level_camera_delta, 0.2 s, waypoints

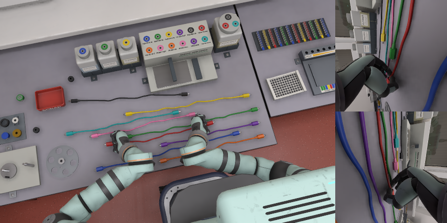R 144 1068 234, 58 79 20, -33 0 94, 0, tips 15 32 90, 15 48 92, 5 36 62. L -192 1069 163, -61 79 -10, 16 0 -99, 0, tips 14 -32 89, 16 -47 91, 5 -37 60. Base. Camera 1801, 0 97 26, 100 0 0

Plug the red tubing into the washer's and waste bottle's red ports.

R499488501500500500500t500506497i501493497m500500498 L500488502500500500500t501498499i501503499m500500498 B500500500
